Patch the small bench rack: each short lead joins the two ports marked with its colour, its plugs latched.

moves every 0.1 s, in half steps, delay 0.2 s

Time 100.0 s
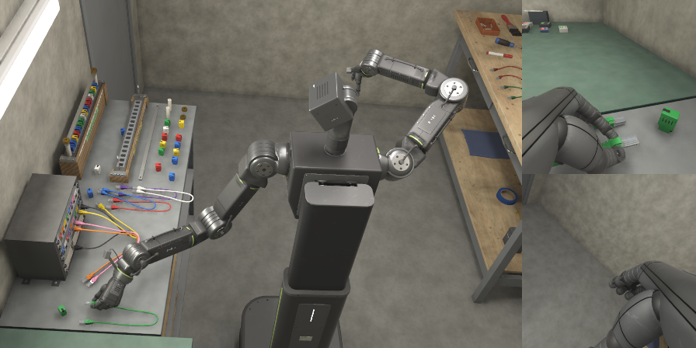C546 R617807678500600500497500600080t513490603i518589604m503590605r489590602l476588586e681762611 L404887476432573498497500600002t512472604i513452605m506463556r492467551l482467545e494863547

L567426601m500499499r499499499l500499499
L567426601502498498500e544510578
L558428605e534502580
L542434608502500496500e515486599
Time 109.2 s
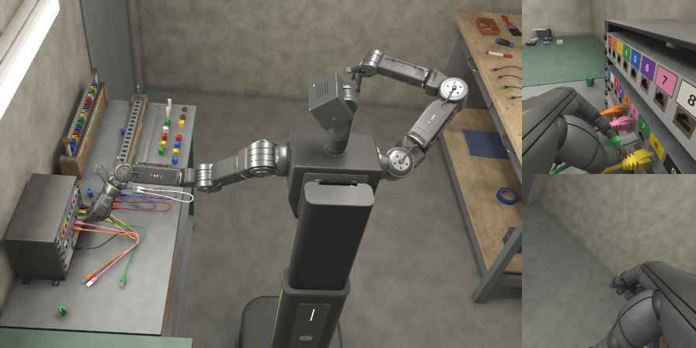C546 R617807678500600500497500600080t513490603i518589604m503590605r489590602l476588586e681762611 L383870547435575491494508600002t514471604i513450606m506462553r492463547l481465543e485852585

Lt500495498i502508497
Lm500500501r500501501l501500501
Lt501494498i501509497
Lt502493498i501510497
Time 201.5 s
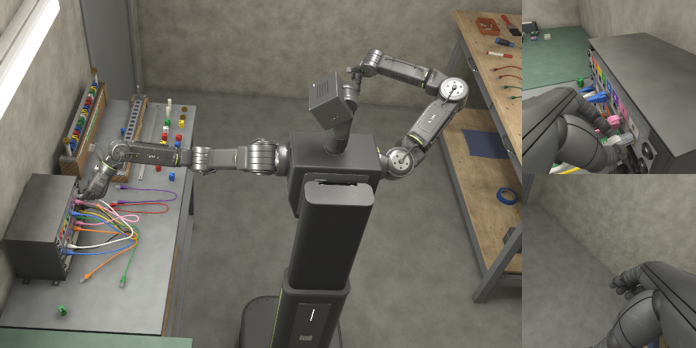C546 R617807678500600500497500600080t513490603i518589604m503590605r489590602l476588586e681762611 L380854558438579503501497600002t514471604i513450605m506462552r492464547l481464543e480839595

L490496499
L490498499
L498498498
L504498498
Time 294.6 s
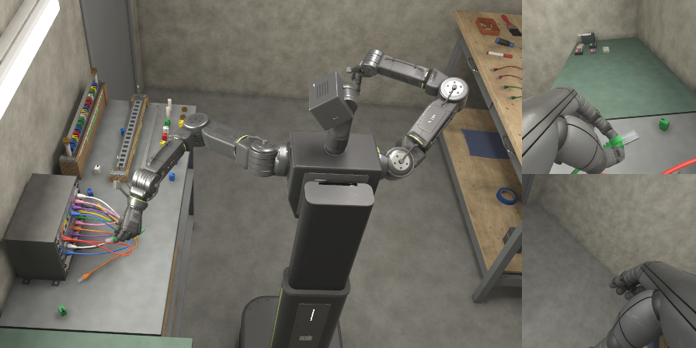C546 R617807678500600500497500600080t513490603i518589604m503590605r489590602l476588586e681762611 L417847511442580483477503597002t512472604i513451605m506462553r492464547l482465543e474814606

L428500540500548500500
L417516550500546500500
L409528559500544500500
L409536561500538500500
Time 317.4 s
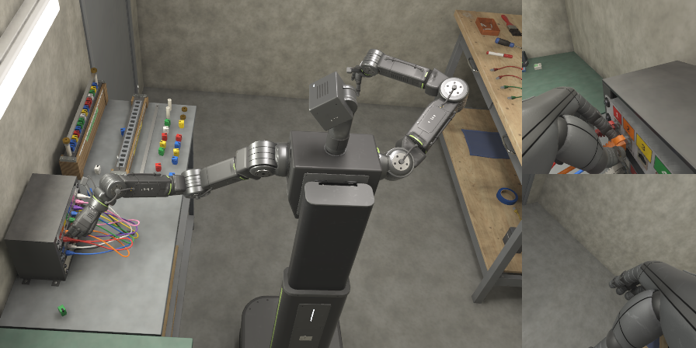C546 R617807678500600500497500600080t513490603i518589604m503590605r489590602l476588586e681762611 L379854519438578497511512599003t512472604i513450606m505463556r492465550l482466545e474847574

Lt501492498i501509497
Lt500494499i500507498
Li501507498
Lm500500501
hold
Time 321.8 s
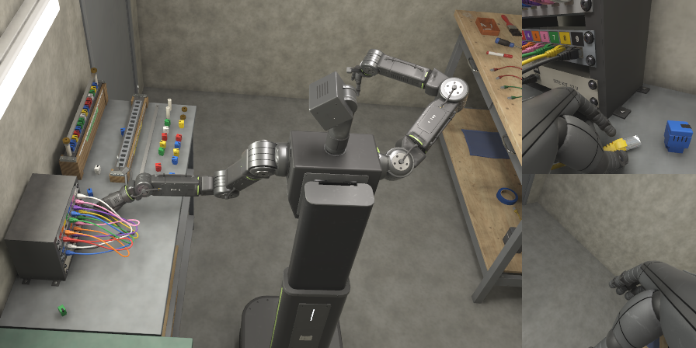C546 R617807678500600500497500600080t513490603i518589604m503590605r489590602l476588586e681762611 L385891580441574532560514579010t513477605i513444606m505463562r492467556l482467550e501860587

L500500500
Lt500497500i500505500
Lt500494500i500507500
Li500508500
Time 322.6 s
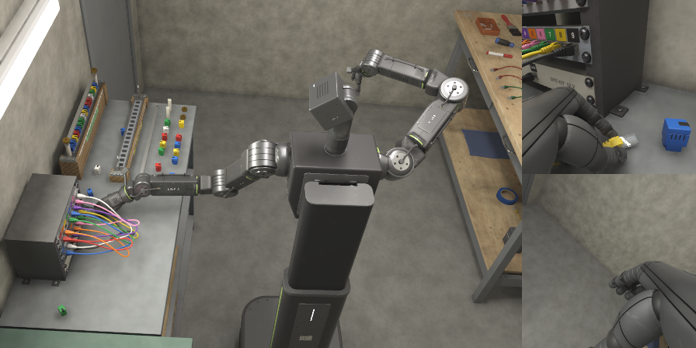C546 R617807678500600500497500600080t513490603i518589604m503590605r489590602l476588586e681762611 L384892580441574531559514579004t513473605i513449607m505463562r492467556l482467550e499859588

L500500496510500493500
L498500494519500487500m500500497r500500498l500500498
L498498492525500481500
L496498492529500478500
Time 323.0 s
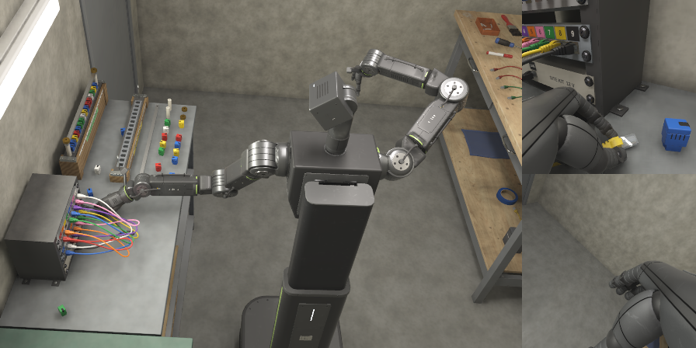C546 R617808678500600500497500600080t513490603i518589604m503590605r489590602l476588586e681762611 L384892580442575533560511580004t513473605i513450606m505463559r492467553l482467548e499859588

L496498492529500478500
L498500492527500481500r500499499l500499499
L500500494513500489500
L502500498498500502500
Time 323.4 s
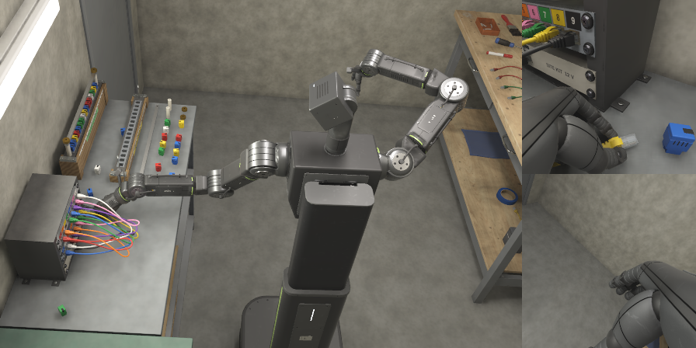C546 R617807678500600500497500600080t513490603i518589604m503590605r489590602l476588586e681762611 L384893580450575544560492580004t513473605i513450606m506463558r492467552l482467547e495858586

L502500500485502511500
L502500502479502515500
L502500500485500513500
L502500500490500509500
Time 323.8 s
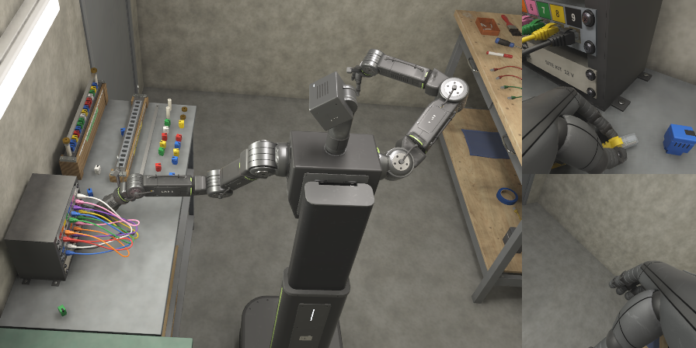C546 R617807678500600500497500600080t513490603i518589604m503590605r489590602l476588586e681762611 L384893580451575544560493580004t513473605i513450606m506463558r492466551l482466546e494858585

hold
hold
hold
Lt499493498i501507498
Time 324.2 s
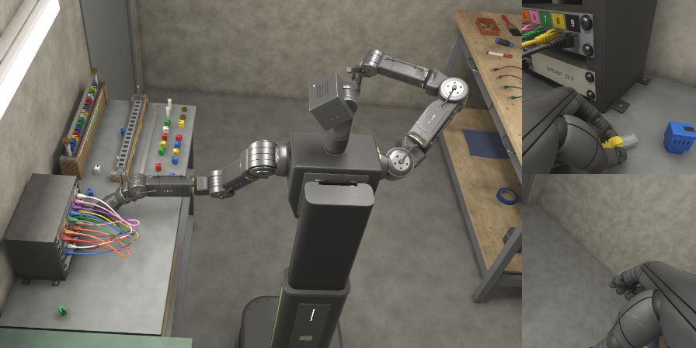C546 R617807678500600500497500600080t513490603i518589604m503590605r489590602l476588586e681762611 L384893580447575540560500580004t513473605i513450606m506463558r492466551l482466546e496859586

L502496498t500490497i502510497m500500498r500499498l500500499
L504486496t500489497r500500498l500499498
L506470496500498500500i502511497m500500497r500500498
L516452495i501511496r500500498l500499498
L528438493502496498500m500500498
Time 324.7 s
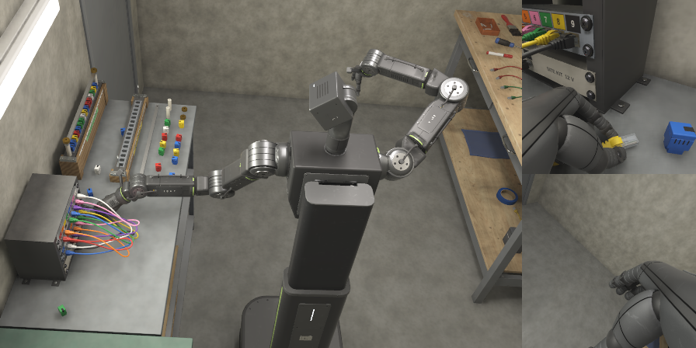C546 R617807678500600500497500600080t513490603i518589604m503590605r489590602l476588586e681762611 L384893580447575540560500580003t513472604i514450606m506463556r492465550l482466545e496859586

L544420490502494496500m500499498
L555402487502492496500t501488496i502512495r499499499e532498530
L565388485500492496500t501486495i502514494
L571378484500490496500t502484494i503516493
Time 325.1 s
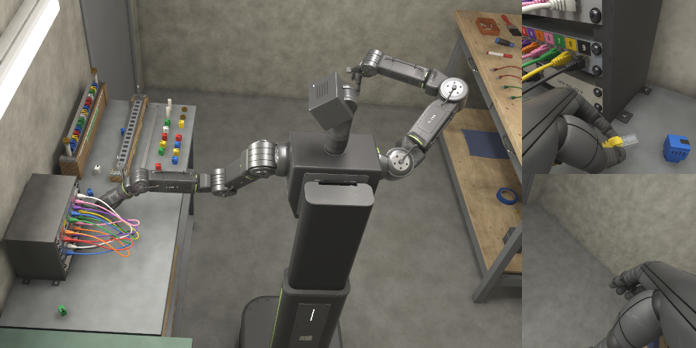C546 R617807678500600500497500600080t513490603i518589604m503590605r489590602l476588586e681762611 L386886579447575539559500581003t513472604i513451606m506463554r492465548l482465543e499859589

L573374480502490496500t502482493i504518492r500499499
L573374474502488496500t502480492i504520491
L564382461502484496500t502479491i504522490e497456560
L553390443502480496500e482430577
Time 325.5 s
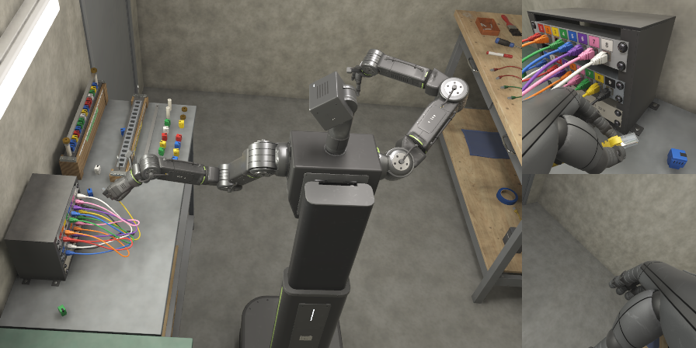C546 R617807678500600500497500600080t513490603i518589604m503590605r489590602l476588586e681762611 L397866576447576536555498584003t513471604i514451605m506462553r491464547l481465543e504857594

L538406416500474498500e462408582
L522424393500468498500e444398571
L503446374500462498500e428414536
L487464365500460498500
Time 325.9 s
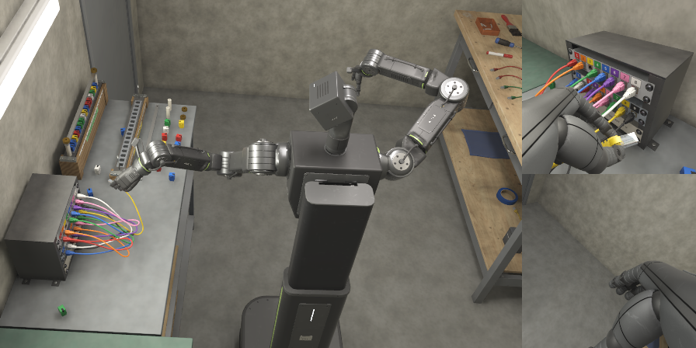C546 R617807678500600500497500600080t513490603i518589604m503590605r489590602l476588586e681762611 L405850571445577533548497588002t513471604i513451605m506462553r491464547l481465543e502848605

L469486367500458498500
L453504376500458500500
L436526391500460500500
L425542402498462500500
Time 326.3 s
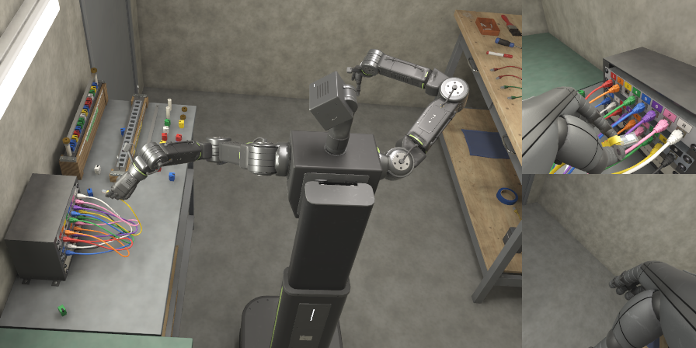C546 R617808678500600500497500600080t513490603i518589604m503590605r489590602l476588586e681762611 L406841552440577522530496595002t513471604i513451605m506462553r491464547l481465543e490837608

L422550418498466500500
L428552432498470500500
L443548449500478502500
L460540464500484502500
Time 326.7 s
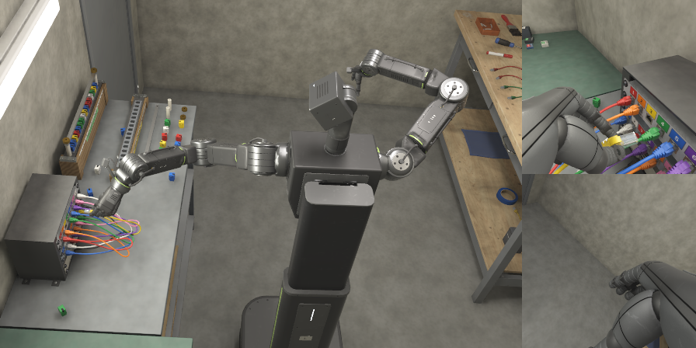C546 R617807678500600500497500600080t513490603i518589604m503590605r489590602l476588586e681762611 L394846533437578507507496600002t513471604i513450605m506462553r491464547l481465543e478834599

L477526479
hold
Lt502486495i503517493
L500500496t501492498i502511497
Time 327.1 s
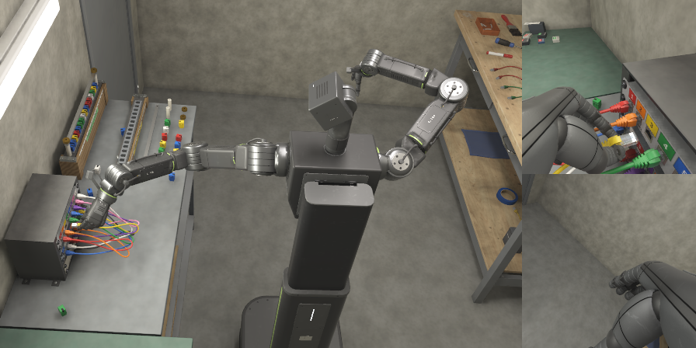C546 R617807678500600500497500600080t513490603i518589604m503590605r489590602l476588586e681762611 L386853526437577501496496600002t513471604i513451605m506462553r491464547l481465543e473833593

hold
Li502511496
Lt500490497
hold
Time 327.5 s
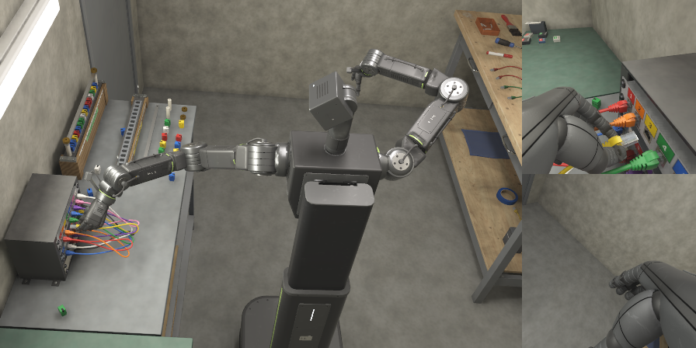C546 R617808678500600500497500600080t513490603i518589604m503590605r489590602l476588586e681762611 L385854525436577500495496600003t514472604i513450606m506462553r491464547l481465543e473833593

L500498498502504500500t500490497i501509497
L494500496506510500500t500492498i501508498
L490500495508514502500i501507498m500500501r500500501
L490500495t499493498l501500501
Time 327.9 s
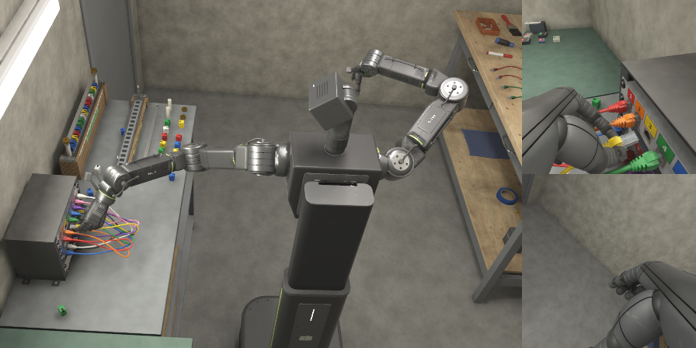C546 R617807678500600500497500600080t513490603i518589604m503590605r489590602l476588586e681762611 L385854525436577500495496600003t514472604i513451605m506462553r491464547l481465543e472833592

L492500496t499494498r500501501
Lm500501501r500501501l501501501
Li501507498m500501502
Lr500500501
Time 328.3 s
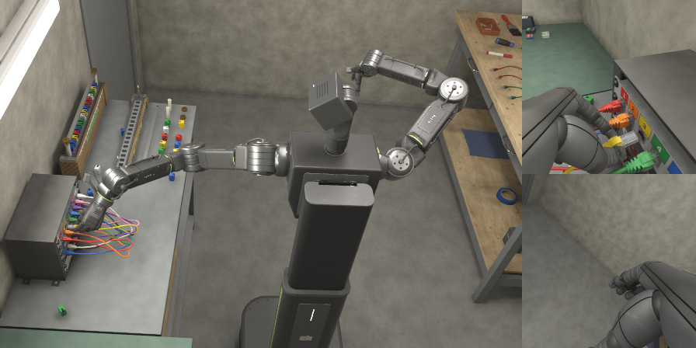C546 R617807678500600500497500600080t513490603i518589604m503590605r489590602l476588586e681762611 L383854525436577507502493600004t513472604i513450606m506462554r491464548l482465544e471832591

Ll500500501
hold
hold
L502498498500502500500
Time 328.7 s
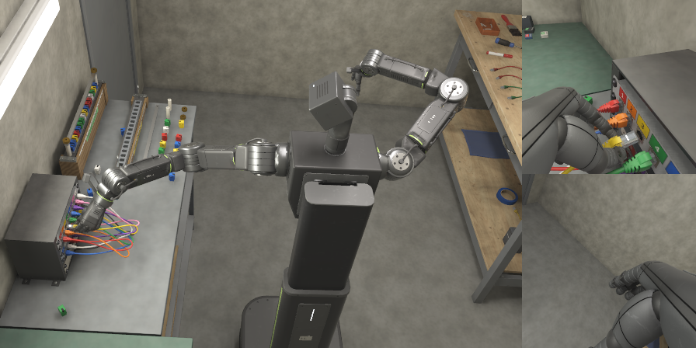C546 R617807678500600500497500600080t513490603i518589604m503590605r489590602l476588586e681762611 L383855525436577507502493600003t513472604i513450606m506463555r492465549l482466545e471832591

L500498498500504500500
L498498496
L496498496
L496498496
L494500498
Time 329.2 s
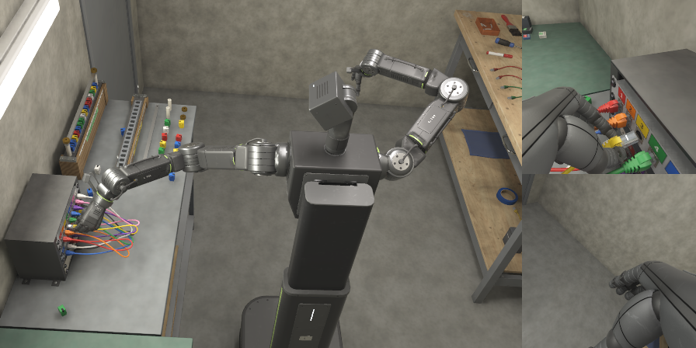C546 R617807678500600500497500600080t513490603i518589604m503590605r489590602l476588586e681762611 L383854525436577508503493600003t513472604i513450606m506463555r492465549l482466545e471832591

L492498498
L492496498
L490496499
L492496496
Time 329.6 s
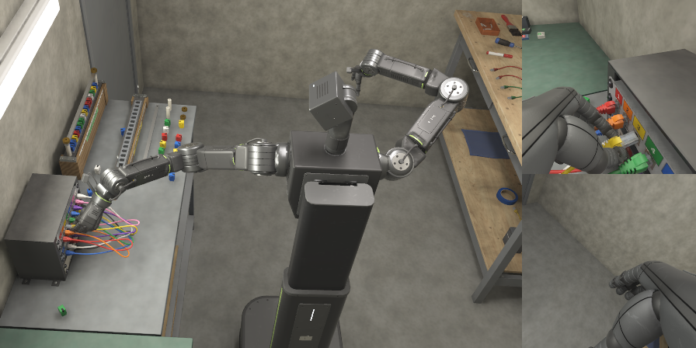C546 R617807678500600500497500600080t513490603i518589604m503590605r489590602l476588586e681762611 L382854525437577508504493600003t513473604i513450606m506463555r492465549l482466545e470832590

L494496496
hold
Lt500492498i501507498
hold
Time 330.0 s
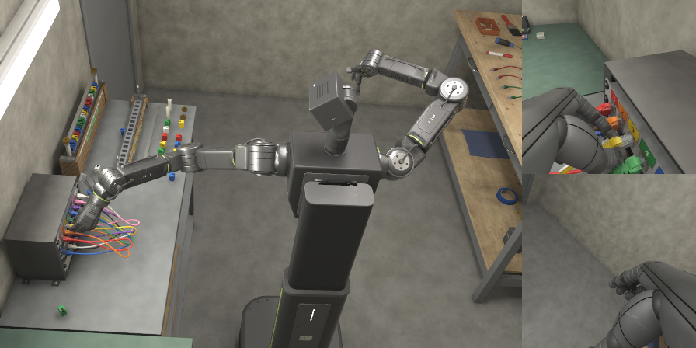C546 R617807678500600500497500600080t513490603i518589604m503590605r489590602l476588586e681762611 L380854525436577508504493600003t513473604i513451606m506463555r492465549l482466545e469831589

L502498498
Lt500493498
Lt500494498i501506498
L500498498502498500500t500490497i502510496
L498498498t500489497m500499499r500500499l500500499
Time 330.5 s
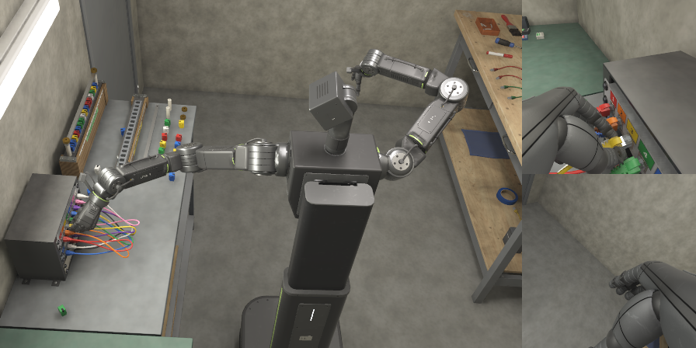C546 R617807678500600500497500600080t513490603i518589604m503590605r489590602l476588586e681762611 L380854525436577508504493600003t513473604i513451606m506463555r492465549l482466545e469831589

L494496498m500499498r500500498l500499498
L490498499r500499498
L488498499m500500498
L488498497
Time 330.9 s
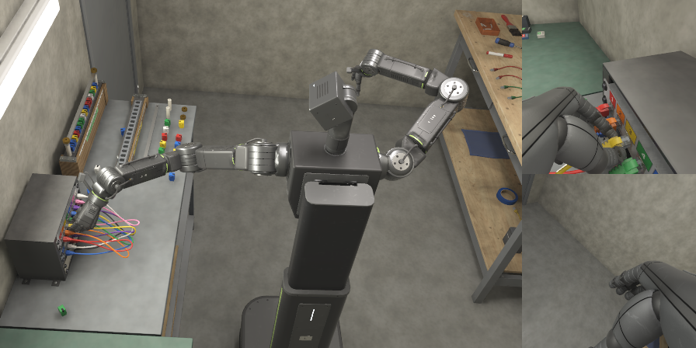C546 R617807678500600500497500600080t513490603i518589604m503590605r489590602l476588586e681762611 L379854525437577508503492600003t513472604i513451605m506462554r492465548l482465544e469831589

L490498497t501487496i502512496
L490500497t502485495i503515495
L494500496t502483494i503517493
L500500498t503481493i503519492
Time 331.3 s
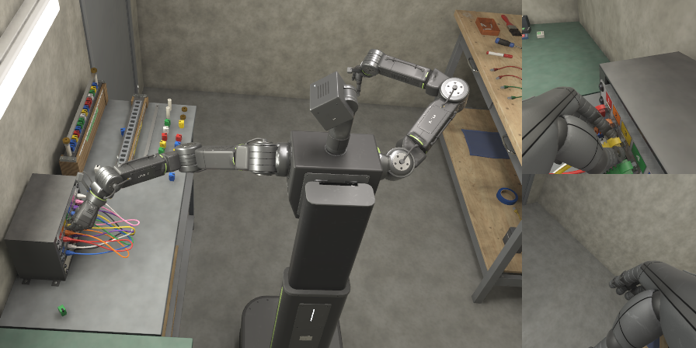C546 R618808678500600500497500600080t513490603i518589604m503590605r489590602l476588586e681762611 L378854525437577508502492600003t512472604i513451605m506462553r492464547l482465543e468830588

L506500498t504479491i504521490
L508500498t504478491i503522490
L506498498
Lt503480492i503519491
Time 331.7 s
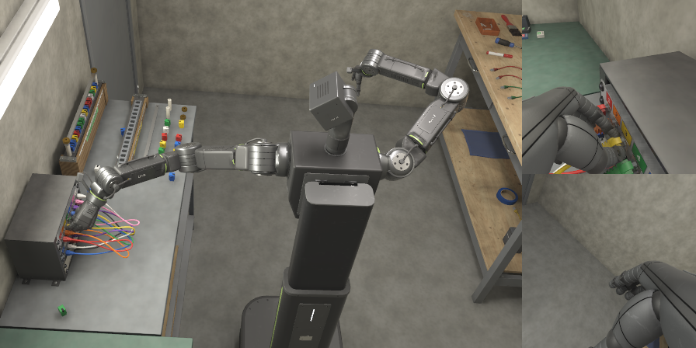C546 R617807678500600500497500600080t513490603i518589604m503590605r489590602l476588586e681762611 L378854525437577508502492600002t513472604i515451606m506462553r492464547l482465543e468830588

L506498498t502485495i501515494r500500499
Lt502489497i501511496
Lt502486495i502513495
Lt503484494i503515494
L506496498t501490497i501509497
L510492497t500499500i500502500
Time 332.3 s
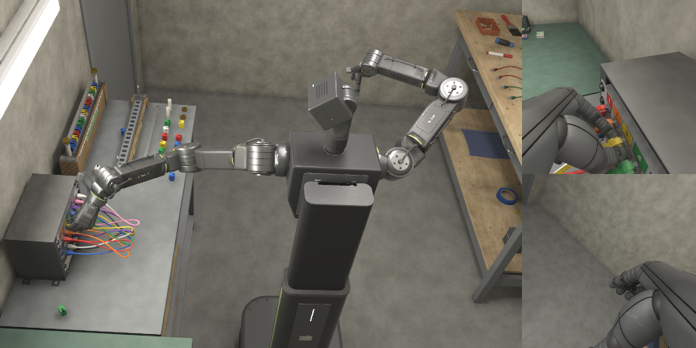C546 R617807678500600500497500600080t513490603i518589604m503590605r489590602l476588586e681762611 L378854525436577508503492600003t514472604i514451606m506462553r492464547l482465543e468830588

L514484497t499501500i499499500
L526474495t500502500i500499500
L536464498t500500499i500501499
L546462504498500500500t500501500i500499500m500500501r500500501l500500501e517508523
L557462509t499506500i499493500m500501504r500501503l500502502e528512533
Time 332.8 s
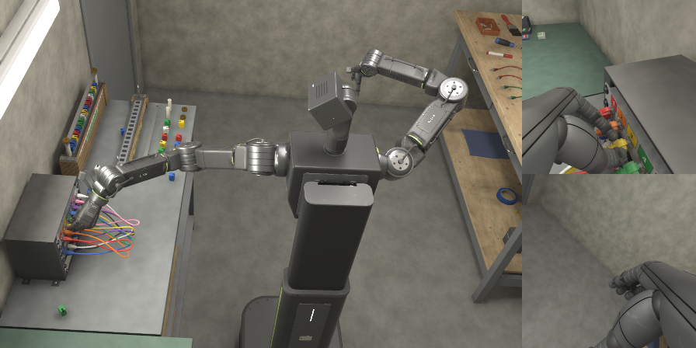C546 R617807678500600500497500600080t513490603i518589604m503590605r489590602l476588586e681762611 L381851525436577508503492600005t513474605i513450606m506462553r492464547l482465543e469830589

L573458516496498502500t499511500i499487500m500501503r500503504l500501502e538516542
L587452523496498502500t500515500i500484500m500501506r500501504l501502504e549516551
L602448529494498502500t500511500
L610444532494498502500t500506500i500493500m499500505r500500502l500500502
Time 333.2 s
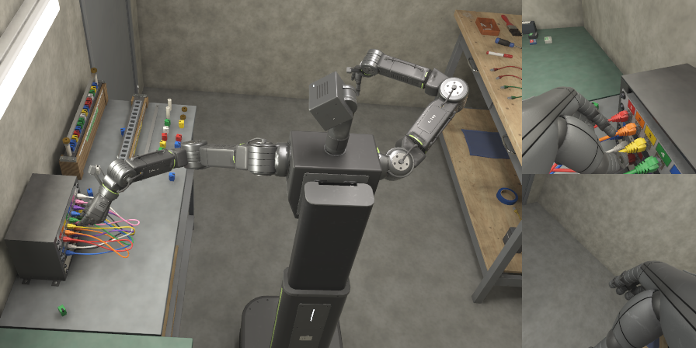C546 R617807678500600500497500600080t513490603i518589604m503590605r489590602l476588586e681762611 L390845527436577507502493600016t512481605i513442606m506463556r492466550l481466545e472832594

L614442532494498504500m499500503r500500502l500500501
L612444532494498504500l500500501
L604448529m500500501r500500502l501501502e557494555
L591456525496498502500l500500501e551478557
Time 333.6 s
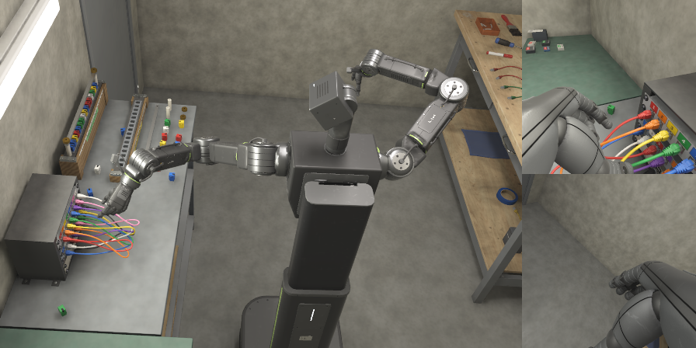C546 R617808678500600500497500600080t513490603i518589604m503590605r489590602l476588586e681762611 L407836532434575503501497600028t512489604i513432606m505464561r492466553l482467548e481834603

L575464520r500500502l500500502
L555472513498498500500
L534482506498498500500
hold
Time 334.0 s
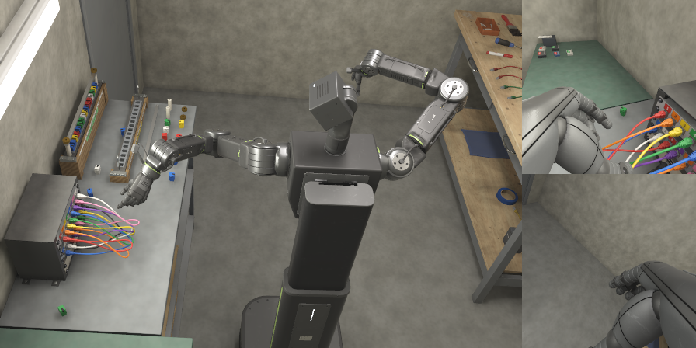C546 R617808678500600500497500600080t513490603i518589604m503590605r489590602l476588586e681762611 L421829536433574501501499600029t512489604i513432606m505464562r492466555l482467550e490832611

Lr500501500
hold
hold
hold
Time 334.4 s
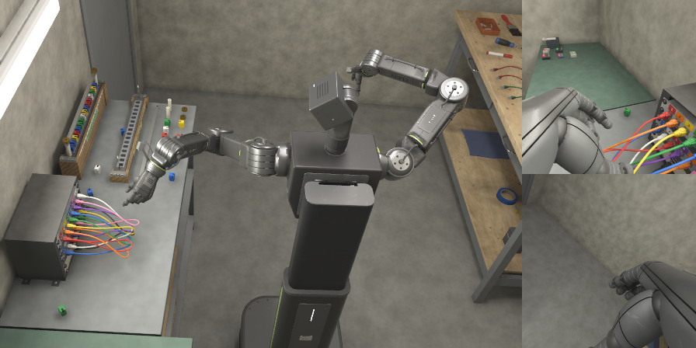C546 R617807678500600500497500600080t513490603i518589604m503590605r489590602l476588586e681762611 L423828537433574500500500600029t512489604i513432606m505464562r492466555l482467550e492831614

hold
hold
hold
hold
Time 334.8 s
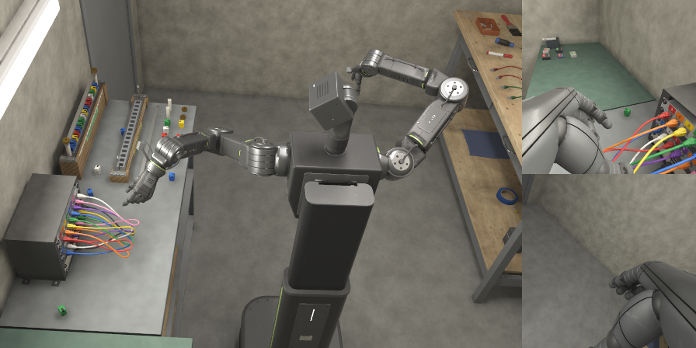C546 R617807678500600500497500600080t513490603i518589604m503590605r489590602l476588586e681762611 L423828537433574500500500600029t512489604i513432606m505464562r492467555l482467550e492831614

hold
hold
hold
hold
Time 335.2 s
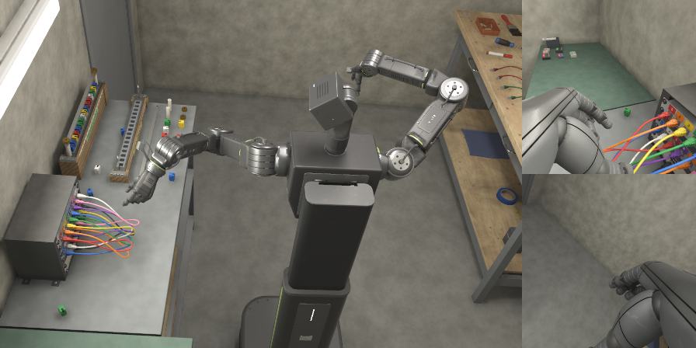C546 R617807678500600500497500600080t513490603i518589604m503590605r489590602l476588586e681762611 L423828537433574500500500600029t512489604i513432606m505464562r492467555l482467550e492831614

done
